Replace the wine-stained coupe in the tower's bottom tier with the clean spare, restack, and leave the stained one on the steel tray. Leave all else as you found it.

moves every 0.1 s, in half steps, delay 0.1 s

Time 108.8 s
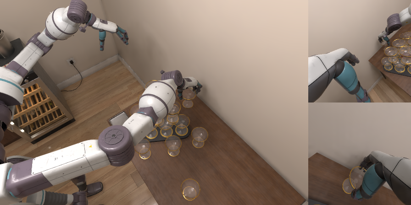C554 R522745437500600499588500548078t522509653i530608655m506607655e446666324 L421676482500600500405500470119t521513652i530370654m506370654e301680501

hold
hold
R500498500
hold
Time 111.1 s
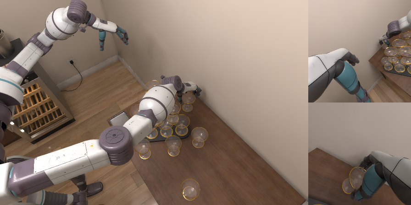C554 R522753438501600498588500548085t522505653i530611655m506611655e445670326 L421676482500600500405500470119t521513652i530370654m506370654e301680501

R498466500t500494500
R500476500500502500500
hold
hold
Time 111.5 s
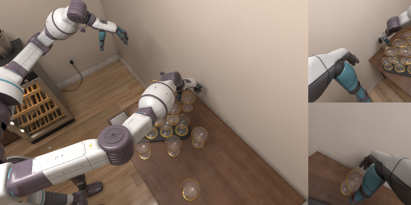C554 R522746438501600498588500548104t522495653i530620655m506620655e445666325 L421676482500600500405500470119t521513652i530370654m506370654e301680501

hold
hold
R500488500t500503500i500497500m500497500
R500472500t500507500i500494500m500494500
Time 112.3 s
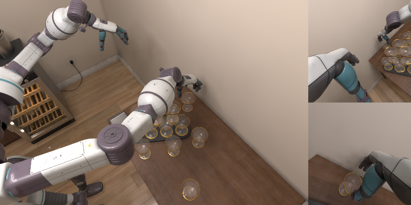C554 R521736438501600498588500548085t521505653i530610655m506610655e447661323 L421676482500600500405500470119t521513652i530370654m506370654e301680501

R469402492490484517500t500510500i500489500m500489500
R452414486487482520500t500509500i500489500m500489500
R431446479485480522500t500509500i500489500m500489500
R414474473487478522500t500509500i500489500m500494500
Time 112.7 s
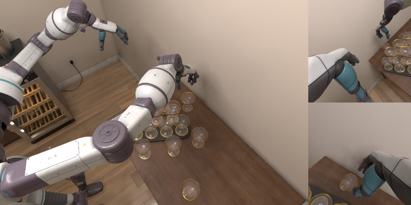C554 R515717436492599492582511556058t521518653i530596655m506596655e447651321 L421676482500600500405500470119t521513652i530370654m506370654e301680501

R409500470488480520500t500509500i500494500m500494500
R417506471490484515500t500499500i500498500m500498500
R437510478492490513500t500503499i500496499m500495499
R460508487493494509500t500502500i500498500m500498500
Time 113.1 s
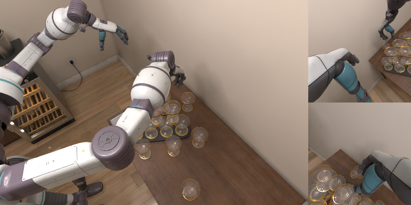C554 R497714430483597483572524565040t521527654i530587655m506588655e450648313 L421676482500600500405500470119t521513652i530370654m506370654e301680501

R479506497t500501500m500499500
Rt500505499i500497499m500498499
Rt500501500i500501500m500499500
Rt500502500
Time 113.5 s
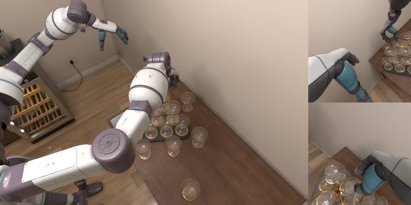C554 R492715428480596480570529566035t521529653i530584654m506585654e450648311 L421676482500600500405500470119t521513652i530370654m506370654e301680501

Rm500501500
R500502500t500502500i500497500m500497500
R500510500t500505500i500495500m500495500
R500522500i500495500
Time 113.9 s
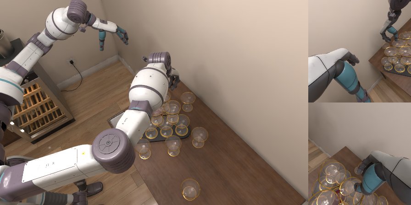C554 R492715428480596479569529566033t522531653i530585655m506584654e450648311 L421676482500600500405500470119t521513652i530370654m506370654e301680501

R500534498t500504500i500495500m500495500
R500536498t500504500i500495500m500495500
R500528498i500495500m500495500
R500516500t500504500i500495500m500495500
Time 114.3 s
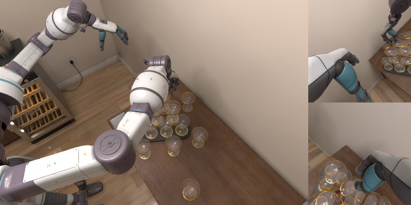C554 R492721428479596479569529566021t522536653i530578655m506578655e450651311 L421676482500600500405500470119t521513652i530370654m506370654e301680501

Rt500504500i500494500m500495500
Rt500504500i500494500m500495500
Rt500504500i500494500m500495500
Rt499504500i500494500m500495500
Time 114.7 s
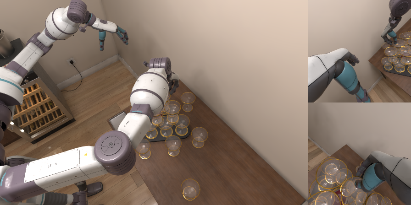C554 R492723428479596479569529566010t522541653i530571655m506571655e450652311 L421676482500600500405500470119t521513652i530370654m506370654e301680501

R500500500t499504500i500495500m500495500
Rt500504500
Rt500505500
Rt501505498i499494498m500498499
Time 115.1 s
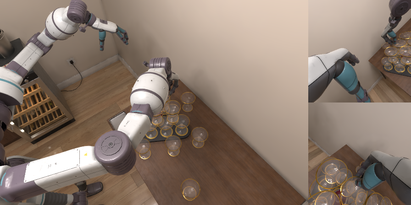C554 R492723428480596479569529566000t521545653i530566655m506566655e450652311 L421676482500600500405500470119t521513652i530370654m506370654e301680501

Rt502515495i499487495m500495497
Rt503524490i499481492m501491495
Rt503526489i499481491
Rt503527489i498481492m501491496
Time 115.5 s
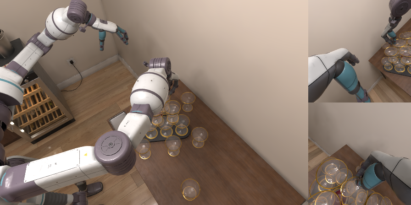C554 R492723428480596479570529566000t521547653i531563655m506564654e450652311 L421676482500600500405500470119t521513652i530370654m506370654e301680501

hold
Rm500490495
R500496500i496483492
R500484500
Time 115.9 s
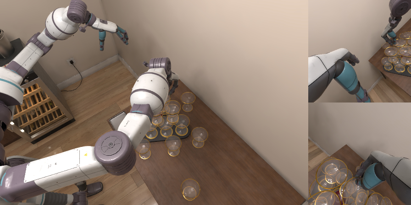C554 R492723428480596480570529566000t522547653i533562655m507565655e450652311 L421676482500600500405500470119t521513652i530370654m506370654e301680501

R500466500
R500434500
R498408500
R498386500
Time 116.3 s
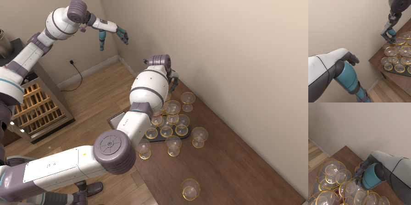C554 R492716428480596480570529566000t522546653i536560654m506565655e450649311 L421676482500600500405500470119t521513652i530370654m506370654e301680501

R499382496
R508386483500502502500
R519396463500504502500t503528488i492484492
R536422437498506500500
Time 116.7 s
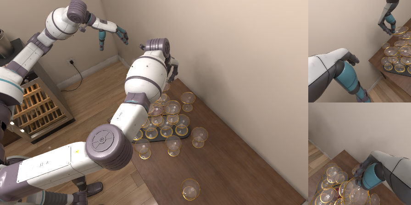C554 R492693427480596480570528566000t522546653i536560654m506565655e449637310 L421676482500600500405500470119t521513652i530370654m506370654e301680501

R549450415498506500500e506472441
R557484400500508502500e510488424
R559502395500510502500
R559518397500510500500
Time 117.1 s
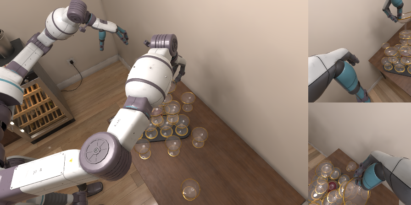C554 R501682411479596481573529562000t522546653i537559654m506565655e450632298 L421676482500600500405500470119t521513652i530370654m506370654e301680501

R557526400498510500500t504528489i491484492
R557530400498510500500
R555530400498512500500
R556536402498512500500
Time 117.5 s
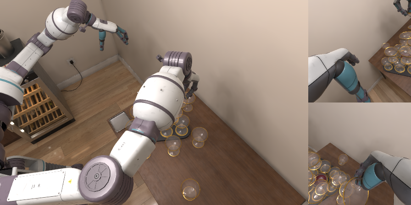C554 R513687391477596482577529557000t522546653i534561654m506565655e452635283 L421676482500600500405500470119t521513652i530370654m506370654e301680501

R554544404500510500500
R552556408500510500500t506528488m500489494
R549564415500510500500
R544576423498510500500
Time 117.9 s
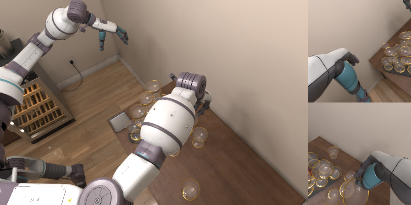C554 R524696371476596484581529551000t522546653i533561654m506564654e452640270 L421676482500600500405500470119t521513652i530370654m506370654e301680501

R539586432498510500500e497536464
R533596443500510500500e498538470
R528602452500508500500
R521608463500506498500
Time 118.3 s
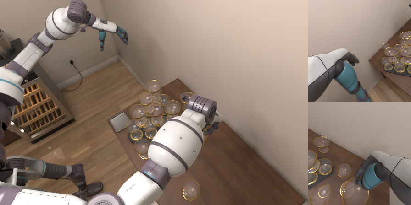C554 R532713357475596485585529545000t522547653i533561654m505564654e452648262 L421676482500600500405500470119t521513652i530370654m506370654e301680501

R517612474500504498500
R510612483
R505604493
R502580498
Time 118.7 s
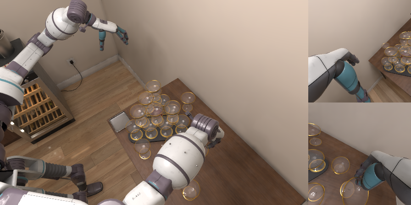C554 R536735351475596486586529542000t522547653i533561654m505564654e452659261 L421676482500600500405500470119t521513652i530370654m506370654e301680501

R500552500i495481490
R500522500
hold
Ri497481492
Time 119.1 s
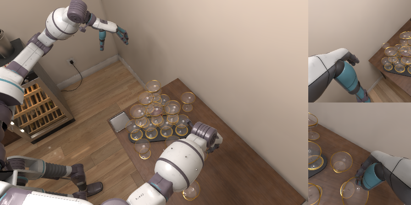C554 R536747351475596486586529542000t522547653i532562654m505564654e452665262 L421676482500600500405500470119t521513652i530370654m506370654e302680501

hold
hold
R498504502500502500500i496479490m502490495
R499510504500502498500
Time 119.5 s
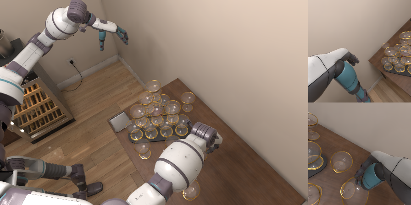C554 R536747351475596486586528542000t522547653i533562655m505563654e452665262 L421676482500600500405500470119t521513652i530370654m506370654e301680501

R499520504501500496500i497480490
R498526502501500496500i500483492
R498526500501500496500
R500518500
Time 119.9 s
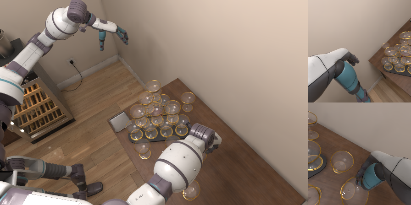C554 R536751351477596487587526542000t521547653i530562655m505563654e451666262 L421676482500600500405500470119t521513652i530370654m506370654e301680501

Ri495479490m501491495
hold
hold
Rt504522492i498485493m501493497
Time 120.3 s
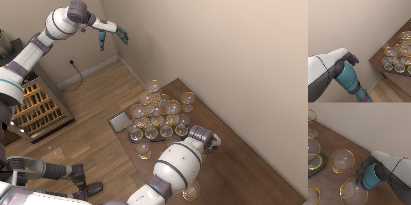C554 R536754351478597487587525542000t522547653i531562655m505563654e451668261 L421676482500600500405500470119t521513652i530370654m506370654e301680501

R500500500500498500500t502507498i500495498m501498499
Rt501500500i501500500m500501500
Rt500499500i500501500
R498498500
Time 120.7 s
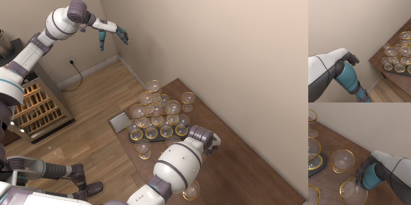C554 R536754351479597487587525543000t522545653i532563655m506564654e451668261 L421676482500600500405500470119t521513652i530370654m506370654e301680501

R498496500t500500499i500501500m500501500
R500484500t500498500i500503500m500503500
R500464500t500494500i501512501m500510500
R498432502t500490500i498514499m500512500
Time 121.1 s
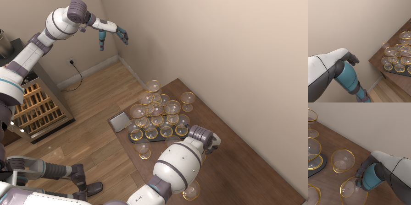C554 R536753351478597487587525543002t522544653i533565655m505566654e451667261 L421676482500600500405500470119t521513652i530370654m506370654e301680501

R495406505t499489500i498513499m500513500e501448490
R487388510502496500500t499489500i498511499m500512500
R476384517502492500500t500489500i499510500m501511500
R459392528504486497500t500489500i499510500m501511500
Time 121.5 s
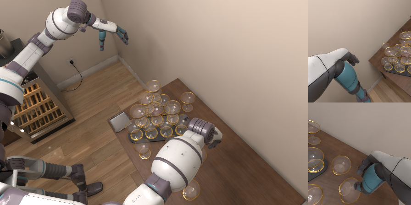C554 R535735352479597488587524543029t521532653i531582654m505581654e451658258 L421676482500600500405500470119t521513652i530370654m506370654e301680501

R447402539505480495500t500489500i499511500m500511500
R434418549507476495500t500489500i500511500m500511500
R421432559507474495500t500489500i500511500m500511500
R412450564507472495500t500489500i500511500m500511500
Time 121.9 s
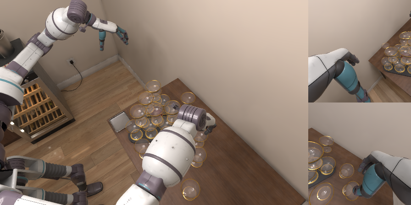C554 R525715360484598489581519555057t521518653i530595654m506596654e450650254 L421676482500600500405500470119t521513652i530370654m506370654e301680501

R407460571507470493500t500489500i500511500m500511500e497482494
R405476571507470495500t500489500i500510500m500510500e498488498
R403482573509470495500t500489500i500510500m500510500e501494506
R403486573509472495500t500489500i500510500m500511500
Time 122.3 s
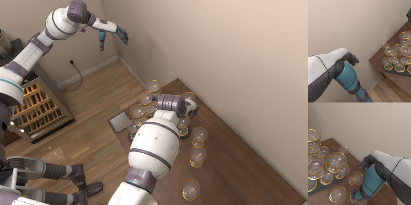C554 R507706373492599491569512571085t521504653i530610654m506610654e449646252 L421676482500600500405500470119t521513652i530370654m506370654e301680501

R403490573509472495500t500489500i500510500m500511500
R403490573509474495500t500494500i500507500
R407498571507476495500t500499500
R418524563505480495500
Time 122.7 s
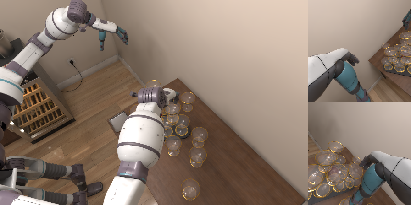C554 R487704388498600496555504584112t521490653i530622654m506623654e450647255 L421676482500600500405500470119t521513652i530370654m506370654e301680501

R434550551506484497500t500502500
R461558527504490499500e504526514
R485544510
R498524500
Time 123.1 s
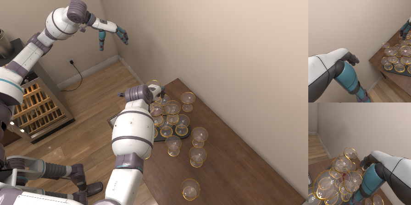C554 R474711399501600499545500589110t521493653i530623655m506623654e452651260 L421676482500600500405500470119t521513652i530370654m506370654e301680501

hold
hold
hold
hold
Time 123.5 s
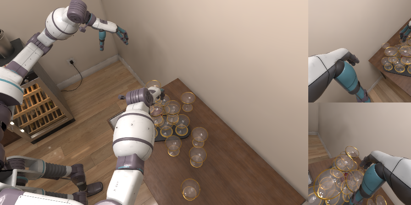C554 R473714399500600500544500590110t521493653i530623655m506623654e452652260 L421676482500600500405500470119t521513652i530370654m506370654e301680501

R502508500
R502516500
R502530500
R500536502
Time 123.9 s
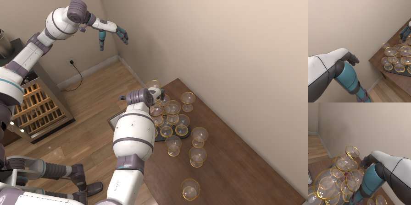C554 R474716399500600500544500590110t521493653i530623655m506623654e452653260 L421676482500600500405500470119t521513652i530370654m506370654e301680501

R500534502
R500522500
R502510500
hold
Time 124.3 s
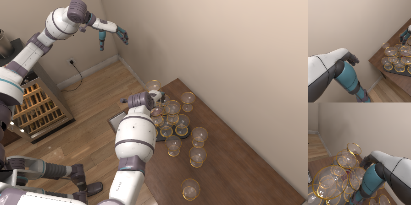C554 R474722399500600500544500590110t521493653i530623655m506623654e452656260 L421676482500600500405500470119t521513652i530370654m506370654e301680501

R500500500
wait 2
Rt500504500i500496500m500496500
Rt500508500i500493500m500492500
Rt500510500i500490500m500489500
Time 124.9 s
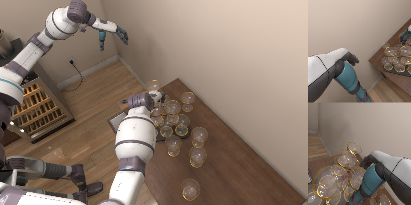C554 R474722399500600500544500590108t521494653i530622655m506623654e452657260 L421676482500600500405500470119t521513652i530370654m506370654e301680501

Rt500510500i500490500m500489500
Rt500510500i500490500m500489500
Rt500511500i500490500m500490500
Rt500501500i500499500m500500501
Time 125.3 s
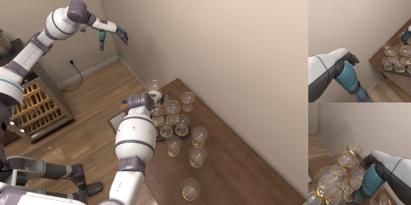C554 R474722399500600500544500590082t521506653i530609655m506609654e452657260 L421676482500600500405500470119t521513652i530370654m506370654e301680501

Rt500504500i500498500m500501500
Rt500509500i499496500m500499500
Rt500512500i499493500m500497499
hold
Rt501512500i500490500m500494500
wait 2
R500484498
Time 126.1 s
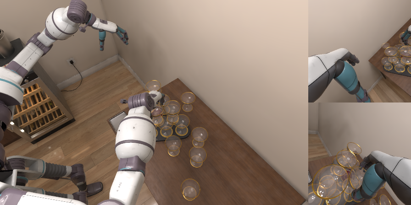C554 R474722399500600500544500590079t521508653i530607655m506607655e452657260 L421676482500600500405500470119t521513652i530370654m506370654e301680501

R499466492500502500500
R496444470500508500500
R492438441500514500500
R490454409500522500500
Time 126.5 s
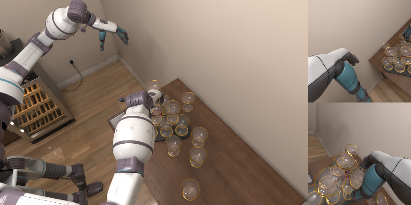C554 R473715395500600500548500588079t522508653i530607655m506607655e451654258 L421676482500600500405500470119t521513652i530370654m506370654e301680501

R487480389500526500500e471482401
R486498379500530500500e464490396
R488506379498532500500e460498396
R488514381498534500500e455506401
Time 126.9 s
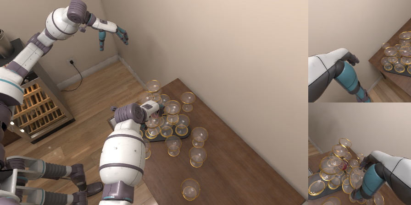C554 R471711373501600501563499577079t522508653i530607655m506607655e445650239 L421676482500600500405500470119t521513652i530370654m506370654e301680501

R489526384498534502500e453512407
R487542391500534500500e453518418
R489566401498532500500
R493584420498528500500
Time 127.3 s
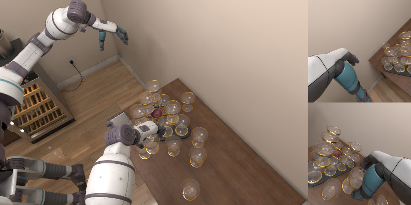C554 R469718350501600501580499560078t522508653i530607655m506607655e436653220 L421676482500600500405500470119t521513652i530370654m506370654e301680501

R496600442498524502500
R497610464498516500500
R499606480e493546495
R499582492t500513500e498534502
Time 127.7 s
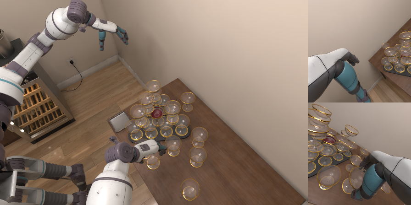C554 R468738339501600500588499548078t522508653i530607655m506607655e430662212 L421676482500600500405500470119t521513652i530370654m506370654e301680501

R500552498500500500500e501520504
R498526500e503508506
Re500502502
hold
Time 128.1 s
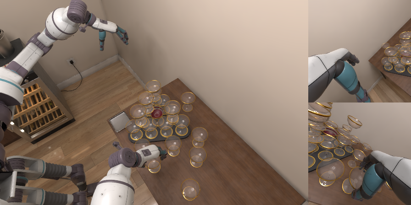C554 R468748338501600500588499548078t521508653i530607655m506607655e430667212 L421676482500600500405500470119t521513652i530370654m506370654e301680501

hold
hold
hold
R502502500
R502510500
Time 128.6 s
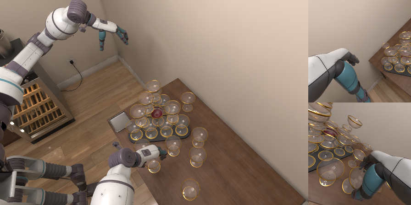C554 R468748338501600500588499548078t521508653i530607655m506607655e430667212 L421676482500600500405500470119t521513652i530370654m506370654e301680501

R500520502498500498500
R500524502
R500522502
R500516500
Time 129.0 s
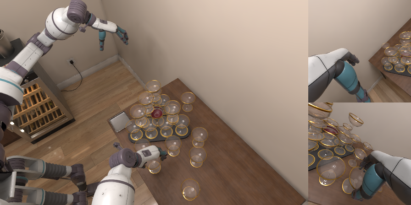C554 R468751339501600499588499548078t521508653i530607655m506607655e431669213 L421676482500600500405500470119t521513652i530370654m506370654e301680501

hold
hold
hold
R500500500t500506500i500496500m500498499
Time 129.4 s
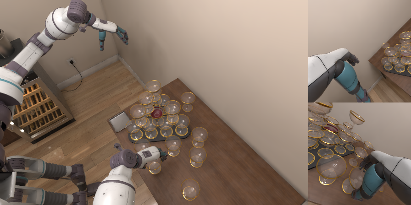C554 R468753339502600499588499548078t521508653i530607655m506607655e431670214 L421676482500600500405500470119t521513652i530370654m506370654e301680501

R500500500500498500500t501500500i500499500m500499500
Rt500499500i500501500m500501500
hold
Rt499500500i500501500m500501500
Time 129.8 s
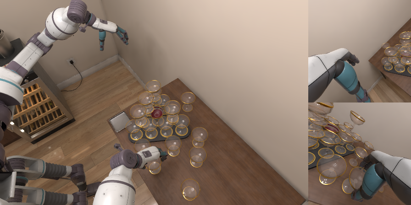C554 R468753339502600499587499549082t522506653i530608655m505608655e431670214 L421676482500600500405500470119t521513652i530370654m506370654e301680501

R500496500t500499500i500501500m500502500
R500484500t500496500i500505500m500506500
R500466500t500492500i500510500m500509500
R498436502t500489500i500510500m500510500
